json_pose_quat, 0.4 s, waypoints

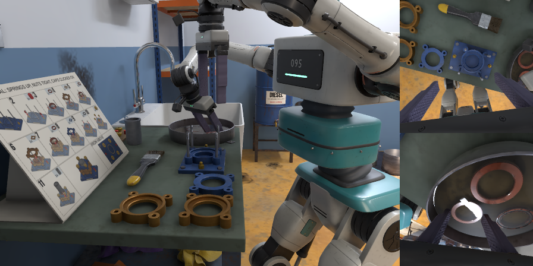R 269 -313 22, -50 -19 -84, 37 -93 0, 70. L 368 -61 204, 0 0 -100, 0 -100 0, 128. Base. Camera 648 726 331, -28 -92 -27, -95 30 -2
{"right": {"position": [0.269, -0.313, 0.022], "rotation": [0.051, 0.943, 0.180, -0.274], "gripper": 0.070}, "left": {"position": [0.368, -0.061, 0.204], "rotation": [0.000, 1.000, 0.000, 0.000], "gripper": 0.128}, "base": [0.000, 0.000, 0.000]}

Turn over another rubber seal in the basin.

{"right": {"position": [0.275, -0.316, 0.043], "rotation": [0.031, 0.953, 0.251, -0.166], "gripper": 0.069}}
